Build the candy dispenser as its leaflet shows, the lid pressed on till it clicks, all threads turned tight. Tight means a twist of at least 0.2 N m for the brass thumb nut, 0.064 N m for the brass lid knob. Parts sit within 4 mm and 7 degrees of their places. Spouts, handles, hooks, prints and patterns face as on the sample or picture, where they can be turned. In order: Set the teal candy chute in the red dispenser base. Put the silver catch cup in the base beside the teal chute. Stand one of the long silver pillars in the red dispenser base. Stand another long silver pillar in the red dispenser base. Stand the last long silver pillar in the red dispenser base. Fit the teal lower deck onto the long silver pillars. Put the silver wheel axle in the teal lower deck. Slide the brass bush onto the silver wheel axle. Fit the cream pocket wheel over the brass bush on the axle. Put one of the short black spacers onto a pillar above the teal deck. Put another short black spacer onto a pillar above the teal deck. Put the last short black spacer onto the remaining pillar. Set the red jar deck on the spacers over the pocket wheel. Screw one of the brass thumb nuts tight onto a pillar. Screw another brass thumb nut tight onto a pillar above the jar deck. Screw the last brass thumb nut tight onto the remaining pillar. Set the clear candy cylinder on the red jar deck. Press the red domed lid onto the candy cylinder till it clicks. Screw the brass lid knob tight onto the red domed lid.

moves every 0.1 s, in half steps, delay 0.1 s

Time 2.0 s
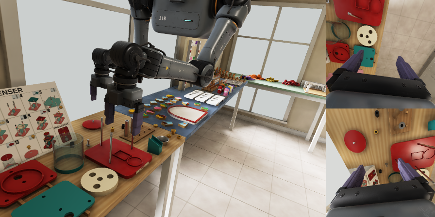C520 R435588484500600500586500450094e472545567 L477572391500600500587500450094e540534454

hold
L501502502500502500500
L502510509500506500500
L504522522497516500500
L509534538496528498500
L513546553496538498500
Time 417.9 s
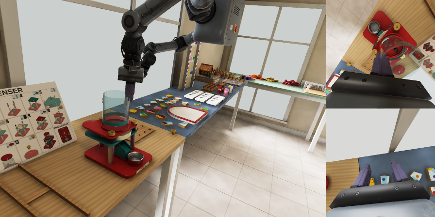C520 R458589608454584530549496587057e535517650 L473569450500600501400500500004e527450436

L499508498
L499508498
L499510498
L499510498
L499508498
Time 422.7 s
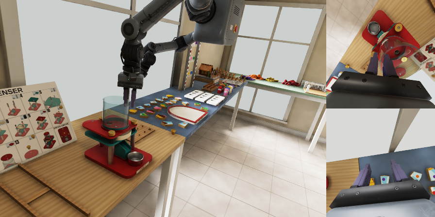C520 R458589608454584530549496587057e535517650 L473574449500600501400500500018e524451436

L497442502
L485434517
L467438535500500500510e498498501
L450470556
L439510569
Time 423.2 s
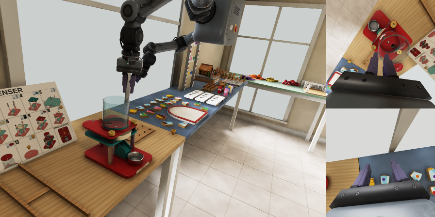C520 R458589608454584530549496587057e535517650 L469559453499600501400499500018e528447436

L434534575
L435540573
L436542571
L436544571
L435542573
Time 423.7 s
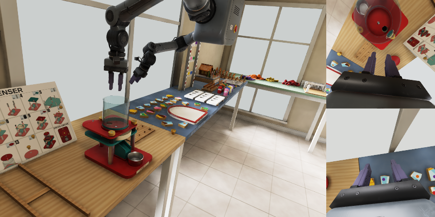C520 R458589608454584530549496587057e535517650 L452567472500600501400500499028e506458439

L436542571
L438544570499500498500
L436542571
L436542571498500501500
L438544570
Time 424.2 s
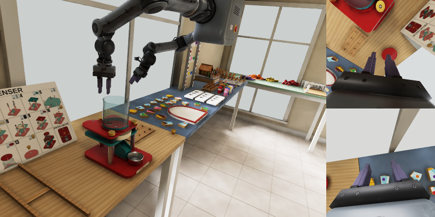C520 R458589608454584530549496587057e535517650 L435579492501600501400501499028e484473452

L441552568e439544569
L445560562
L450572553
L463584541
L477592525
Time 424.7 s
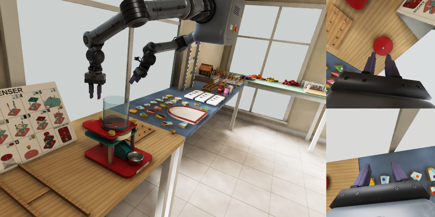C520 R457589608454584530549496587057e535517650 L419595510500600500400500499028e469487471

L487596515
L495586506
L498570501
L500548497
L500528497
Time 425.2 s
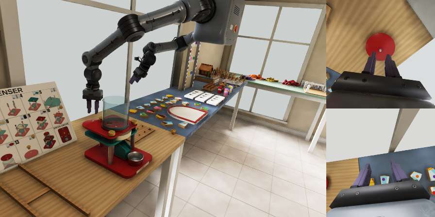C520 R458589608454584530549496587057e535517650 L416618515501600500400501499028e465501487

L499512498
hold
hold
hold
hold
L501506502
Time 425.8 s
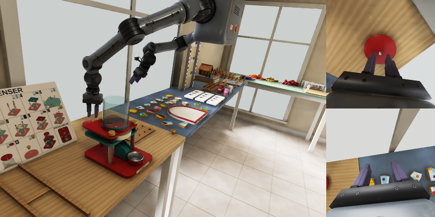C520 R458589608454584530549496587057e535517650 L416622515500600500400500499028e466503489

L502516503
L502530503
L502536503
L501530502
L500520500
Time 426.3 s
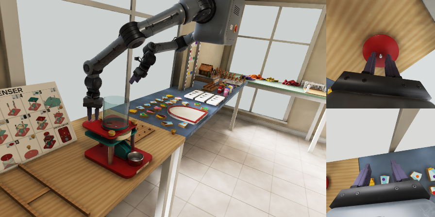C520 R458589608454584530549496587057e535517650 L416628515500600500400500499028e466507493

L500510500
hold
hold
L500500500500500500472
hold
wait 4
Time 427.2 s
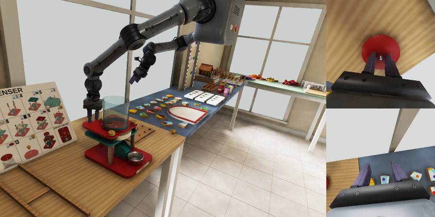C520 R458589608454584530549496587057e535517650 L416630515500600500400500499028e466509496

hold
hold
hold
hold
L500490500
L500478500
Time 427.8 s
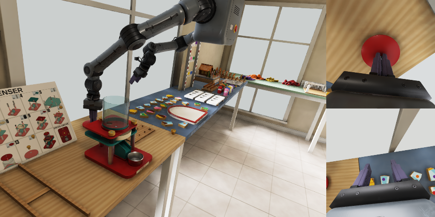C520 R458589608454584530549496587057e535517650 L416630515500600500400500499006e466509495

L499456498
L499436498e492454456
L497416500
L500404500
L500396500
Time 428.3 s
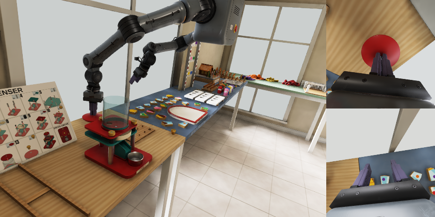C520 R458589608454584530549496587057e535517650 L416616515500600500400500499006e465499485

L500396497
L507396492
L512398483
L520402470
L526408462
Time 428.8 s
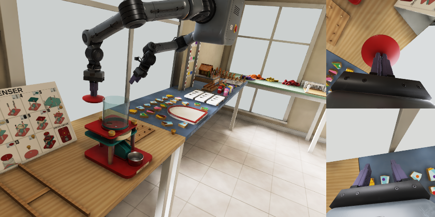C520 R458589608454584530549496587057e535517650 L418588513500600500400500499006e468485471

L536420448
L544432436
L550444427
L553456422
L557468419
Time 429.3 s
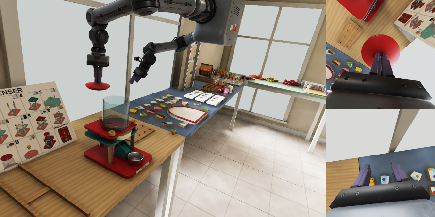C520 R458589608454584530549496587057e535517650 L428567498500600500400500499006e481473454

L557474416
L559478415e577464456
L559478415e582468460
L559478415
L559478415
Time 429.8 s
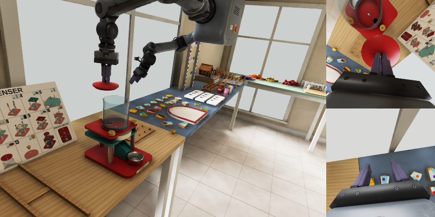C520 R458589608454584530549496587057e535517650 L443559475500600500400500500006e502462441

L559478415
L554482419
L544498436
L530514454
L517522477
